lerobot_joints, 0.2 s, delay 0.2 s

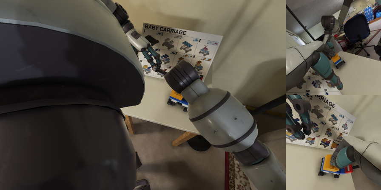R joints 75 1 -89 113 21 -96 75, 429 311 890, -1 0 -100, 89 46 0, 0, tips 21 49 153, 25 66 155, 9 55 91. L joints 52 114 -82 119 4 46 45, 318 474 940, 18 -36 -92, -41 82 -40, 119, tips 21 14 152, 30 -130 153, 6 -130 155. Torso joints 496. Base. Head 67 62. Camera 130 60 1444, 18 44 -88, 92 -38 0
{"right_j1.pos": 75.3, "right_j2.pos": 0.8, "right_j3.pos": -88.8, "right_j4.pos": 113.4, "right_j5.pos": 20.5, "right_j6.pos": -95.5, "right_j7.pos": 74.6, "right_grip.pos": 0, "right_thumb_x.pos": 21.1, "right_thumb_y.pos": 48.6, "right_thumb_z.pos": 153.4, "right_index_x.pos": 25.2, "right_index_y.pos": 65.7, "right_index_z.pos": 155.2, "right_middle_x.pos": 8.6, "right_middle_y.pos": 54.6, "right_middle_z.pos": 90.7, "left_j1.pos": 51.7, "left_j2.pos": 113.9, "left_j3.pos": -81.8, "left_j4.pos": 119.0, "left_j5.pos": 3.6, "left_j6.pos": 46.0, "left_j7.pos": 45.0, "left_grip.pos": 100, "left_thumb_x.pos": 21.3, "left_thumb_y.pos": 13.6, "left_thumb_z.pos": 151.9, "left_index_x.pos": 30.0, "left_index_y.pos": -129.7, "left_index_z.pos": 153.2, "left_middle_x.pos": 5.5, "left_middle_y.pos": -129.8, "left_middle_z.pos": 154.8, "t1.pos": 496.1, "forward.pos": 0.0, "left.pos": 0.0, "turn_left.pos": 0.0, "pan.pos": 67.5, "tilt.pos": 61.6}

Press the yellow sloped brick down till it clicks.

{"right_j1.pos": 74.8, "right_j2.pos": 0.9, "right_j3.pos": -89.5, "right_j4.pos": 112.9, "right_j5.pos": 19.5, "right_j6.pos": -95.0, "right_j7.pos": 74.6, "right_grip.pos": 0, "right_thumb_x.pos": 21.2, "right_thumb_y.pos": 53.2, "right_thumb_z.pos": 152.5, "right_index_x.pos": 26.0, "right_index_y.pos": 62.4, "right_index_z.pos": 154.3, "right_middle_x.pos": 8.6, "right_middle_y.pos": 54.5, "right_middle_z.pos": 86.7, "left_j1.pos": 51.7, "left_j2.pos": 113.8, "left_j3.pos": -81.6, "left_j4.pos": 118.9, "left_j5.pos": 3.6, "left_j6.pos": 46.1, "left_j7.pos": 45.1, "left_grip.pos": 100, "left_thumb_x.pos": 21.4, "left_thumb_y.pos": 13.6, "left_thumb_z.pos": 152.0, "left_index_x.pos": 30.1, "left_index_y.pos": -129.7, "left_index_z.pos": 153.2, "left_middle_x.pos": 5.6, "left_middle_y.pos": -129.5, "left_middle_z.pos": 154.7, "t1.pos": 495.9, "forward.pos": -0.1, "left.pos": 0.1, "turn_left.pos": 0.0, "pan.pos": 67.5, "tilt.pos": 61.6}
